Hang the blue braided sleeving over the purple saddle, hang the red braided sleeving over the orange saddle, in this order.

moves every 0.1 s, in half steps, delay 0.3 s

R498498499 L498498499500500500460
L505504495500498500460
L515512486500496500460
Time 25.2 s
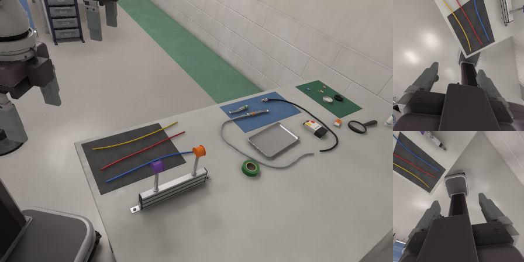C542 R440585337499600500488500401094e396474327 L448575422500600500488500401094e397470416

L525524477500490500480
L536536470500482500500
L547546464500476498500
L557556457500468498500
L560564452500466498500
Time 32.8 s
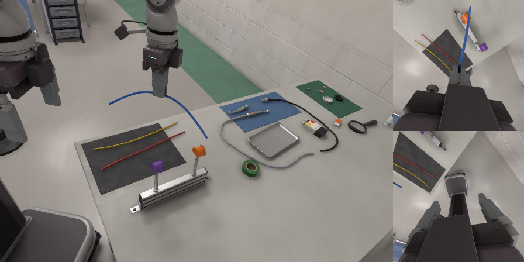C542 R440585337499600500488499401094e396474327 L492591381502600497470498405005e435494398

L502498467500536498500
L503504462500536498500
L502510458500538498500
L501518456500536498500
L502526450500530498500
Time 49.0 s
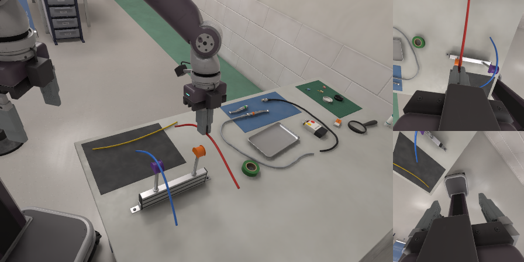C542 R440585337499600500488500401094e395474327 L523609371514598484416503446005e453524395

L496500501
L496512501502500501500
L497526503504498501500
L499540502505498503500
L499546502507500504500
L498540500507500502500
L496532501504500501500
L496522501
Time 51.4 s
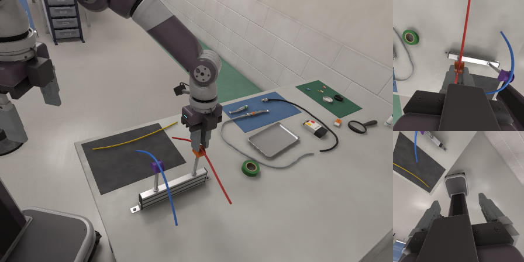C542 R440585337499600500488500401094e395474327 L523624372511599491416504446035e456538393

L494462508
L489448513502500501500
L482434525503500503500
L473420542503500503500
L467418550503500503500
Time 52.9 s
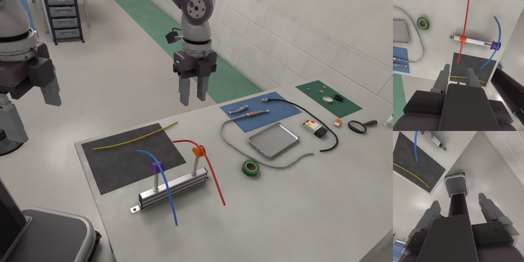C542 R440585337499600500488499401094e396474327 L513597386509599493416504446042e447508401

hold
hold
hold
hold
hold
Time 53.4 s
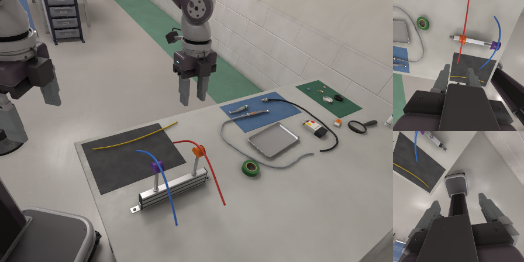C542 R440585337499600500488499401094e395474327 L513597386509599493416504446042e447508401

hold
hold
hold
hold
hold
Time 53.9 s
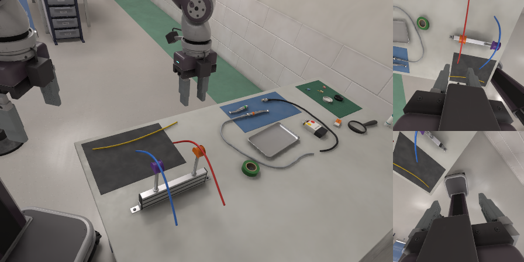C542 R440585337499600500488499401094e395474327 L513597386509599493416504446042e447508401

hold
hold
hold
hold
hold
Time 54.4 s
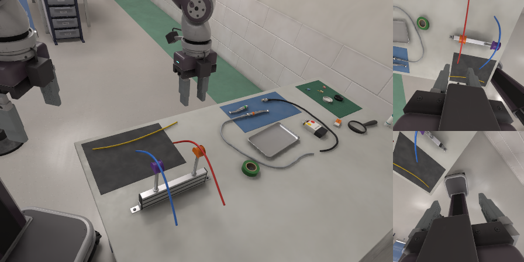C542 R440585337499600500488499401094e395474327 L513597386509599493416504446042e447508401

done
